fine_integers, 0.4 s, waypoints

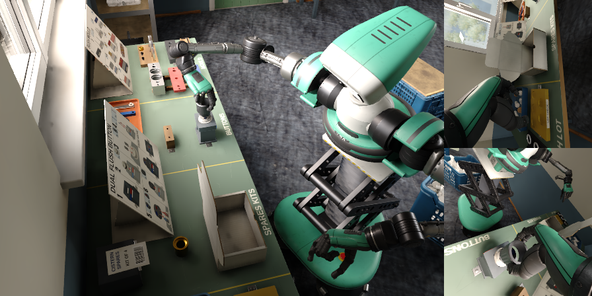R 431 -441 165, 0 0 -100, -24 97 0, 50, tips 15 13 124, 24 78 126, 6 78 125, -10 42 56, -22 41 51. L 535 297 178, 58 9 -81, -32 94 -13, 34, tips 15 -13 125, 15 -81 126, 6 -43 74, -10 -40 66, -21 -39 60. Base. Camera 1009 542 1047, -40 -59 -70, -83 55 0
43115,-44130,16499,3853,-31177,-4,4952,1518,1343,12438,2375,7762,12555,602,7828,12547,-1037,4198,5637,-2177,4097,5121,53475,29722,17812,-4636,24692,-269,3390,1484,-1303,12453,1499,-8056,12567,638,-4330,7382,-971,-4042,6593,-2114,-3877,5989,0,0,0

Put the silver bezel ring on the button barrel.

43081,-44152,14675,3860,-31183,12,3455,1601,3446,12127,2271,6732,12420,551,6698,12322,-1058,4219,5617,-2133,4098,5110,53456,29729,17828,-4637,24689,-270,3400,1487,-1274,12452,1505,-8106,12567,640,-4331,7393,-978,-4022,6530,-2093,-3867,5987,3,1,2
